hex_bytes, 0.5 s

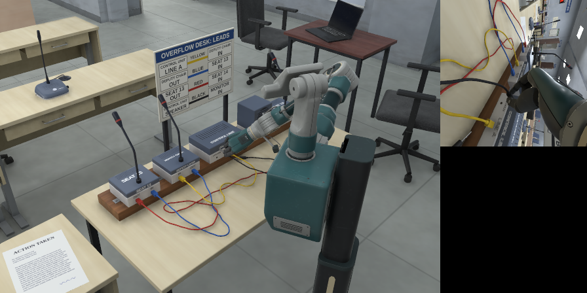R 35 1013 1499, -46 74 49, -72 1 -69, 2, tips 16 35 124, 16 58 126, 7 45 63, -10 43 55, -22 42 50. Base. Camera 1128, 0 55 84, 100 0 0

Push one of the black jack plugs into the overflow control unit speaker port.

93D7F294D8138A3812FED800800800800800800800800800800800800800800800800800800
